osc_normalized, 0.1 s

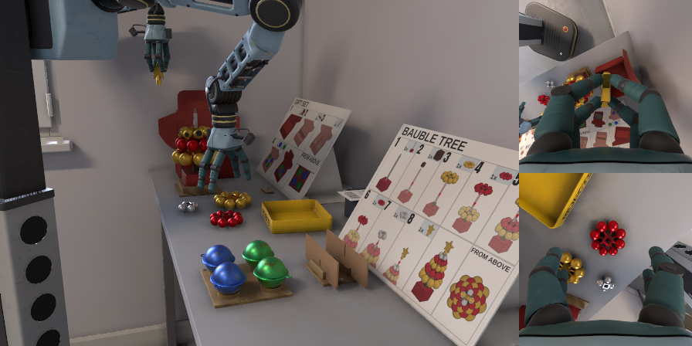R 292 -281 871, 1 0 -100, -99 13 -1, 112, tips 19 -66 131, 19 67 131, -19 66 131, -19 -67 131. L 544 157 1131, -1 0 -100, 92 39 -1, 5, tips 19 12 130, 19 -9 130, -19 -11 130, -19 10 130. Base. Camera -596 -904 1168, 83 49 -25, 51 -86 0

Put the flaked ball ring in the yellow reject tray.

[0.030, 0.039, 0.114, -0.003, 0.004, -0.019, -1.00, 0.000, 0.000, 0.000, 0.000, 0.000, 0.000, 0.000, 0.000, 0.000, 0.000, 0.000, 0.000, 0.000, 0.000, 0.000, 0.000, 0.000, 0.000, 1.00, 0.000, 0.000, 0.000, 0.000, 0.000, 0.000, 0.000, 0.000, 0.000, 0.000, 0.000, 0.000, 0.000, 0.000, 0.000]
